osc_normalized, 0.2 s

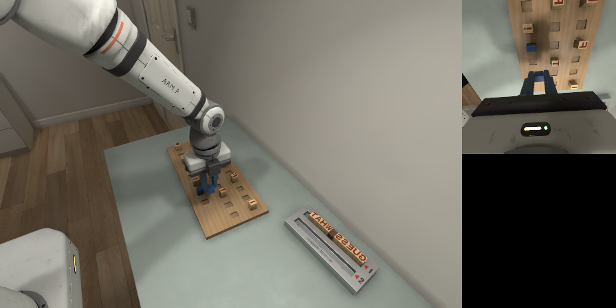R 530 135 933, 1 0 -100, 100 -4 1, 19. Base. Camera 360 -267 1417, 39 65 -65, 87 -50 1

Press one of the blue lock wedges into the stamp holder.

[0.204, -0.170, 0.030, -0.012, -0.003, 0.032, 0.84, 0.000, 0.000, 0.000]
